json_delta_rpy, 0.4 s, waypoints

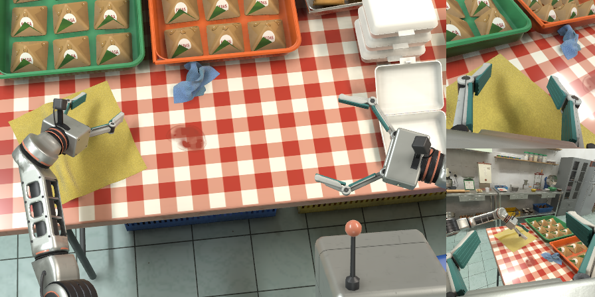R 515 4 1207, 43 90 -7, 87 -39 29, 144. L 826 474 819, 68 -49 -55, -58 -81 0, 100. Camera -47 256 2469, 40 -4 -91, -11 -99 0

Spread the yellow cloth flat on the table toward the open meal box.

{"right": {"position": {"x": 0.1, "y": -0.2, "z": 0.0}}, "left": {"position": {"x": -2.6, "y": 8.0, "z": -6.8}, "rotation": {"roll": 0.1, "pitch": 0.1, "yaw": 0.1}}}
